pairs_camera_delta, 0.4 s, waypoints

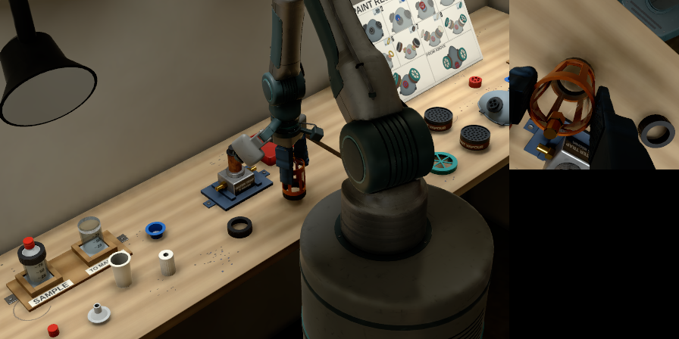R 77 19 1966, 6 80 60, -51 54 -67, 57. Base. Camera 1279, -6 -80 -60

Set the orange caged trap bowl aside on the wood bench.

position x=+1 y=+15 z=+10 rotation rx=+0.2 ry=-0.2 rz=-0.1 grip=-12 | base forward=+0 left=+0 turn_left=+0.0
